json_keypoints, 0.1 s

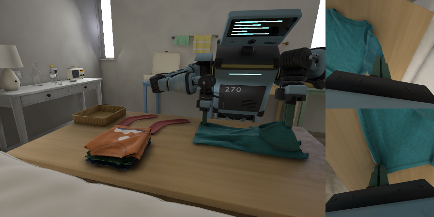R 422 -191 28, -1 -1 -100, 100 -2 -1, 3. L 663 101 140, 22 0 -98, 97 -3 22, 3. Base. Camera 1346 -122 354, -92 -29 -27, -31 95 0
{"right": {"points": [422.7, -190.3, 147.6, 410.6, -190.8, 27.7, 433.5, -191.2, 27.6]}, "left": {"points": [636.0, 101.5, 256.7, 673.7, 100.9, 142.2, 651.5, 101.6, 137.2]}, "base": [0.0, 0.0, 0.000]}

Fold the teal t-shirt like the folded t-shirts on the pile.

{"right": {"points": [422.7, -190.3, 147.6, 409.7, -190.8, 27.7, 434.2, -191.2, 27.6]}, "left": {"points": [644.1, 102.1, 256.4, 683.9, 100.9, 142.5, 660.1, 101.5, 136.8]}, "base": [0.2, 0.0, 0.000]}
